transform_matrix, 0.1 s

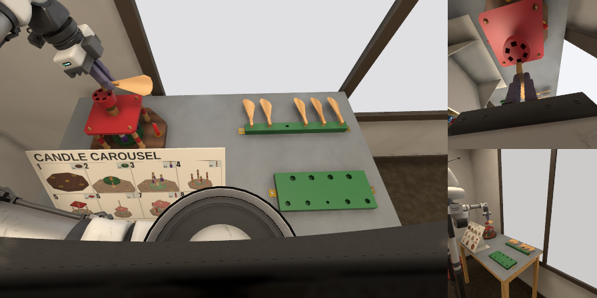R 671 278 264, 1 -24 -97, 100 0 1, 9. Base. Head -2 60. Camera 237 -2 658, 50 -2 -87, -3 -100 0
matrix: -0.003 1.000 0.007 0.671 0.970 0.005 -0.242 0.278 -0.242 0.006 -0.970 0.264; gripper: 0.009
base: 0.000 0.000 0.000
head: -0.033 1.047

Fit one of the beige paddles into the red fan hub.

gripper: 0.000
